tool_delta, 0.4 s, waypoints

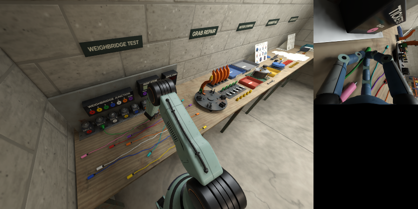R 68 696 697, 45 46 76, 87 -43 -25, 3, tips 0 -10 147, 6 3 145, -9 7 147. Base. Camera 1567, 0 69 72, 100 0 0

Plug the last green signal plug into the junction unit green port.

R522513486498504500497t500503499i499499499m504496498 B500500500
